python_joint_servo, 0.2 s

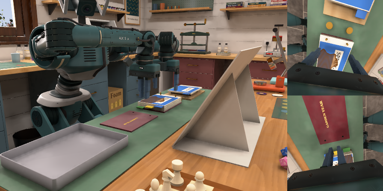R joints 100 33 -95 103 98 -88 -20, 438 -106 76, -1 0 -100, -100 1 1, 14. L joints 89 28 -82 101 90 -98 -17, 440 79 77, 1 0 -100, 100 -1 1, 90. Torso joints 253. Base. Camera 890 -880 291, -49 84 -23, 86 51 1
right.servo_j([1.739, 0.573, -1.665, 1.801, 1.714, -1.541, -0.342])
right.gripper.move(0.014)
left.servo_j([1.549, 0.491, -1.428, 1.769, 1.570, -1.703, -0.303])
left.gripper.move(0.090)
torso.move(0.253)
base.move(0.000, 0.000, 0.000)

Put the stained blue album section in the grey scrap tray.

right.servo_j([1.723, 0.460, -1.664, 1.743, 1.707, -1.522, -0.287])
left.servo_j([1.534, 0.594, -1.429, 1.815, 1.565, -1.699, -0.361])
torso.move(0.259)
